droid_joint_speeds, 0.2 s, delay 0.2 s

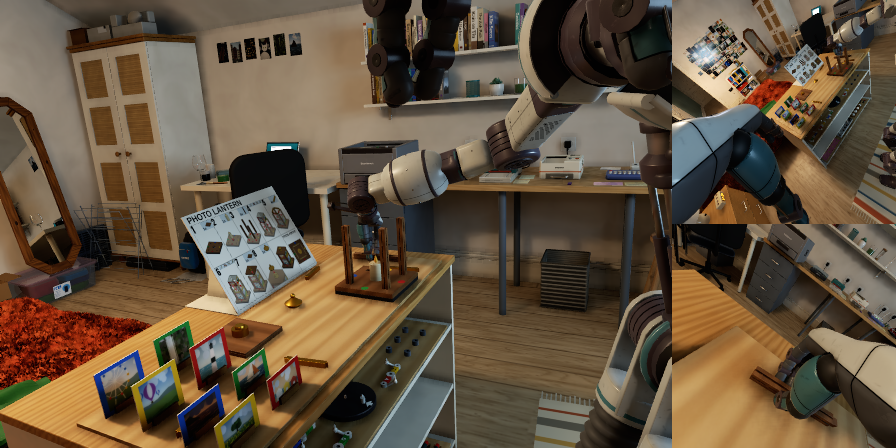R joints 16 63 -16 73 29 -80 102, 481 -847 35, 0 0 -100, -21 -98 0, 13, tips 22 41 153, 34 75 154, 10 74 155. L joints 90 127 -56 135 133 -72 -33, 247 454 572, 0 0 -100, -71 70 0, 119, tips 22 14 152, 30 -130 154, 6 -130 154. Torso joints 557. Base. Camera 294 758 568, 17 -95 -25, -98 -16 -8

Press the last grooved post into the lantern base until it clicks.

[-0.01, 0.04, 0.03, 0.04, 0.04, -0.04, -0.02, 1.00, 0.000, 0.000, 0.000, 0.000, 0.000, 0.000, 0.000, 0.000, 0.000, 0.00, -0.01, 0.01, 0.00, 0.00, 0.00, 0.01, 0.00, 0.000, 0.000, 0.000, 0.000, 0.000, 0.000, 0.000, 0.000, 0.000, -0.001, 0.000, 0.000, 0.00]
